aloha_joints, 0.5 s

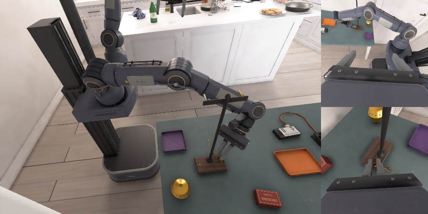R joints 17 78 -15 32 142 -93 134, 523 -486 837, -56 -40 -73, -59 81 0, 11. L joints -11 15 -1 85 31 89 96, 403 62 1246, -21 -74 -64, -98 14 16, 110. Torso joints 556. Camera 299 -785 1442, 1 72 -69, 99 -9 -8
[-0.197, 0.258, -0.015, 1.479, 0.533, 1.548, 1.669, 1.00, 0.291, 1.364, -0.257, 0.556, 2.477, -1.619, 2.345, 0.10, 0.556]

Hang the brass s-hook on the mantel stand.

[-0.197, 0.258, -0.015, 1.479, 0.533, 1.548, 1.669, 1.00, 0.267, 1.281, -0.249, 0.610, 2.466, -1.650, 2.332, 0.08, 0.556]
